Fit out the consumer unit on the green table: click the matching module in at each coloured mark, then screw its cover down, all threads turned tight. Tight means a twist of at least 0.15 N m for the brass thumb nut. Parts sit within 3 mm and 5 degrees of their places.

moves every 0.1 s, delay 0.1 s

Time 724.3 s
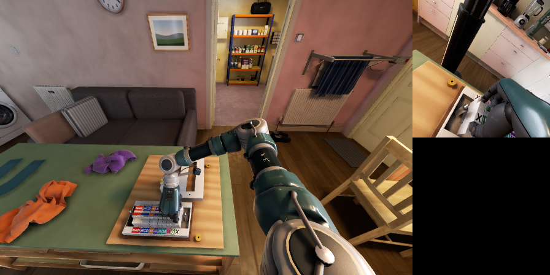C539 R470651311505600498495498400024t515518624i514570624m506545563r490543556l478542551e539571340

R499493500
Rt502523495i504478494
R499494499
Ri504477493
Rt501517496i502482495
R500497499t500506499i500494499
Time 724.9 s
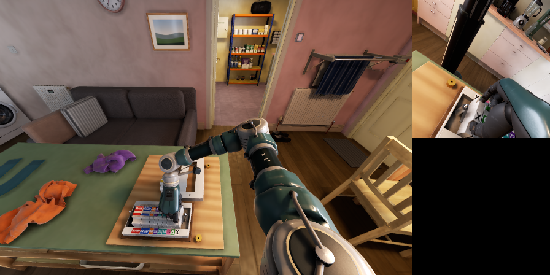C539 R471650311506600497495498400024t516520625i515571625m506545563r490543556l478542551e540571339

R500499499t500499500i499500500
R499500499t500498500i500501500
Rt500498500i500501500
Rt500498500i501502500
R500499500t500495500i500505500m500499502r500499501l500499501
R501489500t500492500i500510500m500499505r500499502
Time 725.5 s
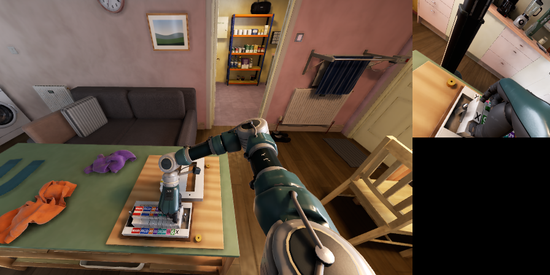C539 R470650312505600498495498400028t515517625i515574626m506545563r490543556l478542551e539571340

R500479503500502500500i500508500m500498507r500498506l501498505
R499473514502512500500t499497500i500504500m500499507r500499504l501499503
R498475526503523500500m500500506r500497504l501499506e523484498
R498482536504531500500r500499505
R498490541504534500500l500499504
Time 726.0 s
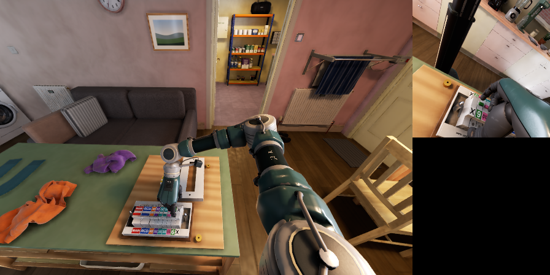C539 R470640318505600499479500402039t515510625i515583626m506543572r490541561l478540555e545566339

R497496543504535499500m500500501r500501503
R496499543505536499500
R496500543505535498500r500500501e512493497
R496499543505535498500
R497500544504535497500
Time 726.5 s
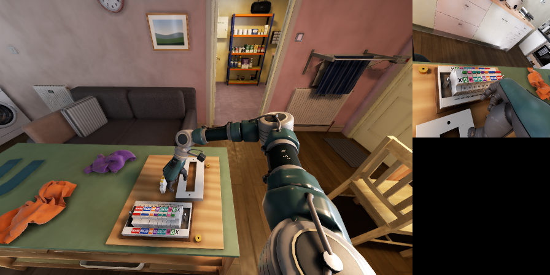C539 R468638340508600502427507432039t514510625i515583626m506544574r490540566l478539559e554563337

R497502543503535497500
R496508542503535497500
R496514538503534497500e488497504
R497523528502525497500
R498529517502514498500
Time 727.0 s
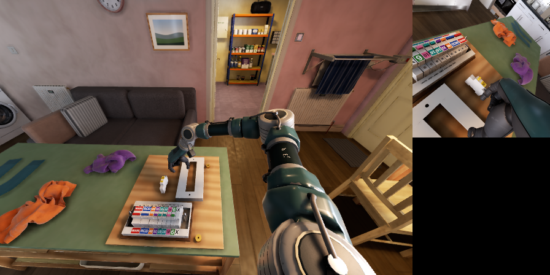C539 R466641362515599499402515488039t514510625i515583626m506544574r490540566l478539559e553561337

R499531506501505499500
R500525501
R500514498
R500505497501500500500
hold
